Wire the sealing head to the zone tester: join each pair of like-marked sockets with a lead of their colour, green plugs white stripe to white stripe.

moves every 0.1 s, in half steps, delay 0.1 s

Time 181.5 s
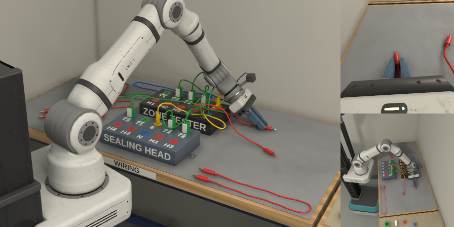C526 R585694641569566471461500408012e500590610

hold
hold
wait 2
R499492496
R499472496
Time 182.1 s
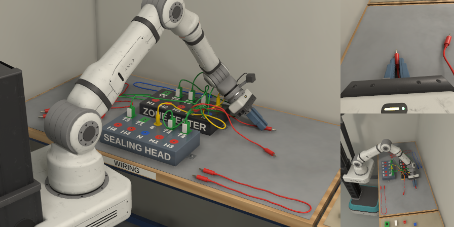C526 R585694641569566470460500408011e500590610

R500436500
R497410500
R493398500501500502500
R485402497501500504500
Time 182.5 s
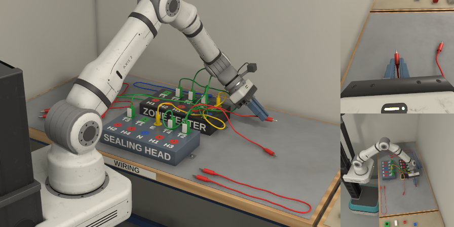C526 R584683641568567470460500408011e497584606

R463422491505502514500
R441446485510502523500
R421464480515502529500
R409474477517504535500
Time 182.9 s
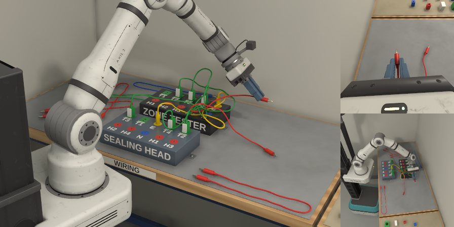C526 R577667639562573472460500409011e489573598

R403478476518504537500
R402478474518504537500
R402478474518504537500
R402478474518504537500
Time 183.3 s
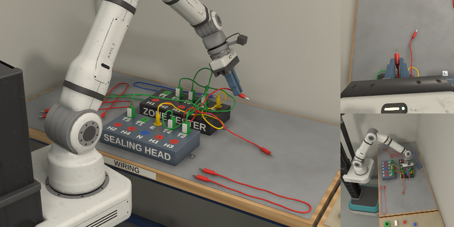C526 R558661634542589482458502409011e479562586

R403478476516502538500
R402476474516502538500
R402476477518504537500
R400478476518504537500
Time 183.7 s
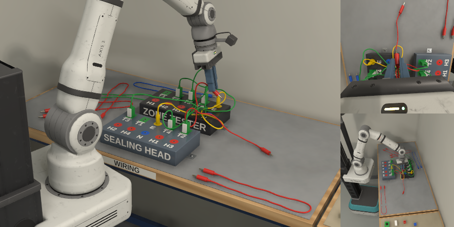C526 R537657629517598494456502410011e470555575

R400482476516504538500
R402486474516502538500
R403492476516502538500
R403494476518504537500
